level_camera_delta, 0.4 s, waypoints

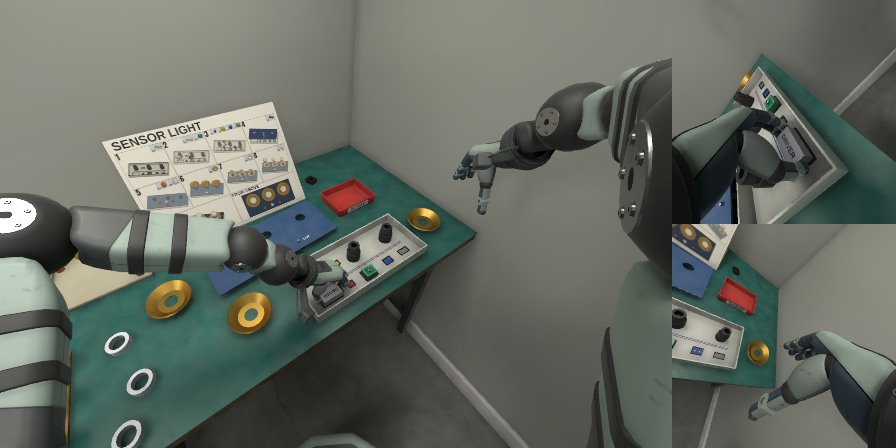R 246 301 383, 0 100 0, -6 0 100, 81, tips 13 -10 103, 18 89 104, 3 90 105, -11 90 102. L -13 539 311, 0 100 0, -81 0 -59, 45, tips 13 -11 104, 20 -68 105, 5 -68 105, -8 -36 47. Base. Head -3 45. Camera 559, 0 71 70, 100 0 0

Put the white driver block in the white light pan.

R500500500500500500500 L499501500500500500502t500501500i500499500m500499500r500500500 B500500500
